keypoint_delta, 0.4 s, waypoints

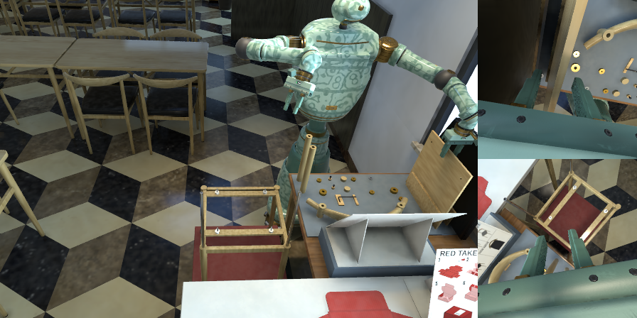R 243 708 1161, -29 87 -41, -81 0 58, 33. L 973 896 1144, 0 100 0, -100 0 -6, 45. Base. Camera 1976, 3 65 76, 100 -5 0

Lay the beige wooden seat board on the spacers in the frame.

R500500501499499498499500498 L500515502540500500460501495 B500500500
